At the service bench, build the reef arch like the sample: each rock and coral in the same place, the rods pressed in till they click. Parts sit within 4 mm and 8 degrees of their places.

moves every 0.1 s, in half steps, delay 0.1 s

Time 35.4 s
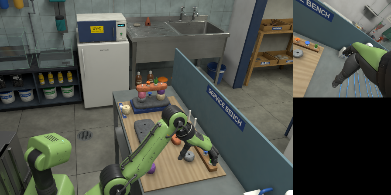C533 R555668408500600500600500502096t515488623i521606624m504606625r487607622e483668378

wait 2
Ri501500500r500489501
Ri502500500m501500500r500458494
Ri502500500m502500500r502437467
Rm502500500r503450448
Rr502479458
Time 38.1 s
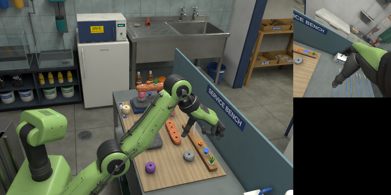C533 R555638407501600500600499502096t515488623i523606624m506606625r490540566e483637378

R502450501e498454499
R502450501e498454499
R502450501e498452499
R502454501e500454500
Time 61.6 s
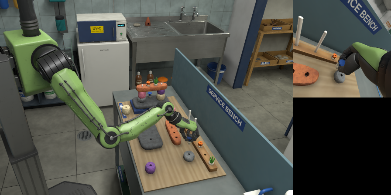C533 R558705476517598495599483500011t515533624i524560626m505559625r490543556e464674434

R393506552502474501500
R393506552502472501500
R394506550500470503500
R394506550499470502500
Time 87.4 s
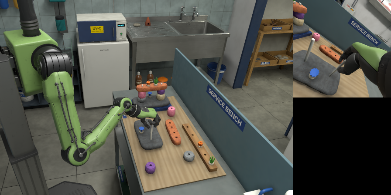C533 R516694488526596509591473530018t515531624i523563626m506563626r490540566e441678418

R486464482503498492500
R486486482501498496500
R493496490501498498500
hold
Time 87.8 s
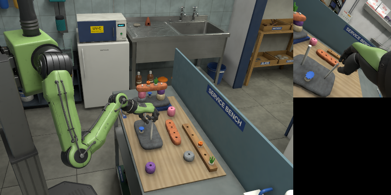C533 R514687485531595510590468531018t515531624i523563626m506563626r490540566e443673409

hold
hold
hold
hold
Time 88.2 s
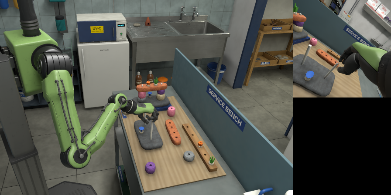C533 R514687485531595511589467531018t515531624i523563626m506563626r490540566e443673409

R502512501500498500500
R502524501500496500500
R502528501500494500500
R500526500500494500500
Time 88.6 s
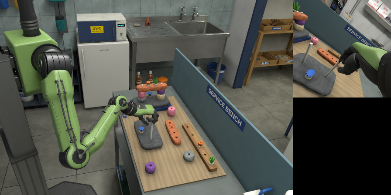C533 R514690485531594512588467533018t515531624i523564626m506563626r490540566e441673409

R500530497499496502500
R502534494498496503500i500497499
R505534496i501497499
R506534499
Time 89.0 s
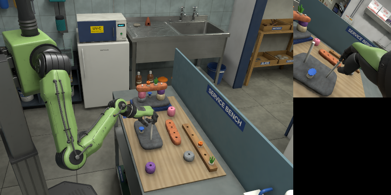C533 R513691485532593515587464535019t515531624i523566625m506563626r490540566e441671407

Ri501495500
Ri499491499
R496498495i499492499
R495482494500504500500
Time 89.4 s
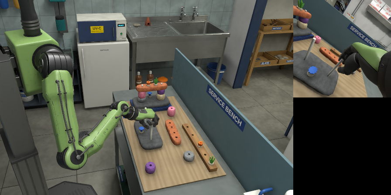C533 R514695485530594513587467536020t515531624i525567626m506563626r490540566e439673408

R497468498500506500500i498492498
R497462500500508500500i497490497
R494466498i497489497
R492480497i498492497
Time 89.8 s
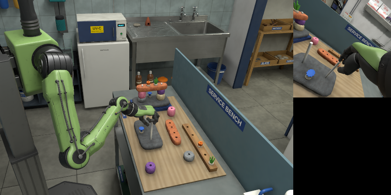C533 R514690485530595511589468532017t515531624i524562625m506563626r490540566e442673409

Ri500501500
R502498501i501505502
Ri501506502
R500500503
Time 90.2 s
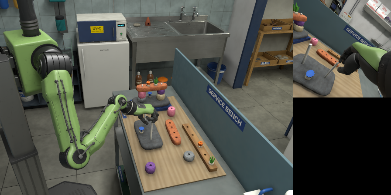C533 R514688485531594511589467531017t515531625i523562625m506563626r490540566e443672408

hold
hold
hold
R500510500500498500500
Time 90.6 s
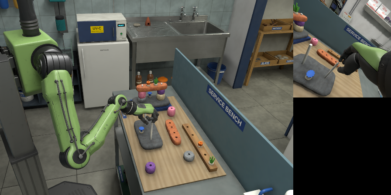C533 R513688485531594511589467531018t515531625i524563626m506563626r490540566e442673409

R498520499500496500500
R498524496500496500500
R500524497500496500500
R500528497497496500500
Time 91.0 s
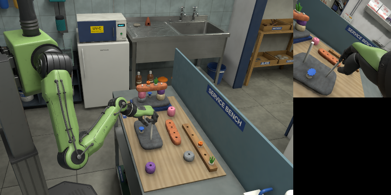C533 R513691485531594513588466534019t515531625i524565626m506563626r490540566e441672407

R502534497496496502500i500498500
R505534496i500496500
R504532498i500495500
Ri501494500
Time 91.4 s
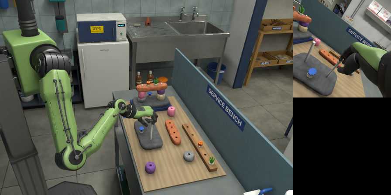C533 R513691485533593515586464536019t515530624i523566625m506563626r490540566e441671406

hold
R504530495t500495500i501499500m501505500
R502514497495506506500t500487500i501509500m501513499
R502496497495510506500t501480500i502520500m500520499
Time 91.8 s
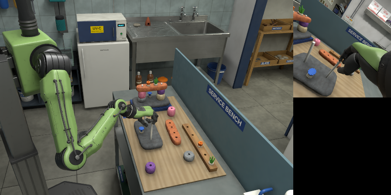C533 R513691484532594514587465535028t514525625i524567625m506569626r490540566e441671406

R502482501496510505500t501479500i502528500m500521500
R499472502499508502500i499520499
R496478499i498506500
R498490499i498498500
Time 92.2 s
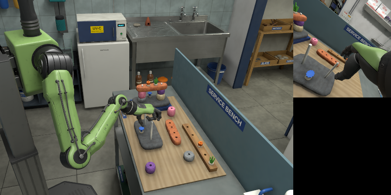C533 R513687485531594511589467530071t515505625i524593625m506589626r490540566e443672409

hold
Ri500498500
hold
hold
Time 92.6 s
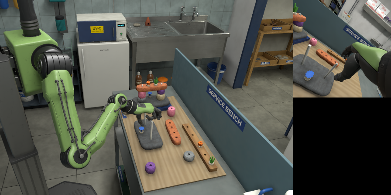C533 R514687484531594511589467530070t515504625i524590625m506589626r490540566e443672409

R499500502 B500500504
R499500502 B500500518
R500500503 B500500537
B500500554
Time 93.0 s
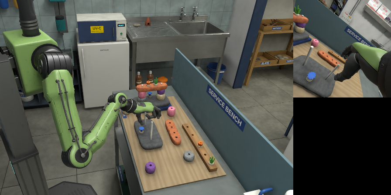C533 R513687491530594513588467535070t515504625i524589625m506589626r490540566e446672412

B500500561
R499500504 B500500558
R499500502 B500500547
B500500529
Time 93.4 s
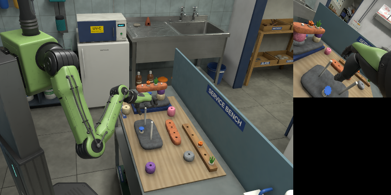C533 R509687513528595517581467549070t515504625i524589625m506589626r490540566e456673424

R500500497
R501500496
hold
hold
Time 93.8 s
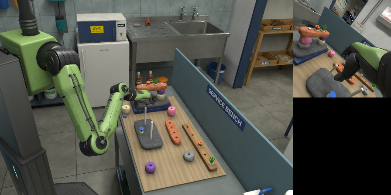C533 R509687515528594518580467550070t515504625i524589625m506589626r490540566e457672425

hold
hold
R488508516503498502500
R475518533508496506500
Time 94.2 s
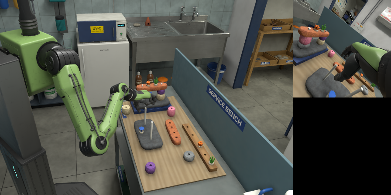C533 R508688516527595519580467550070t515504625i524589625m506589626r490540566e456674426

R460528555512494511500
R451536568513492513500
R445542576516492515500
R443544578515494517500
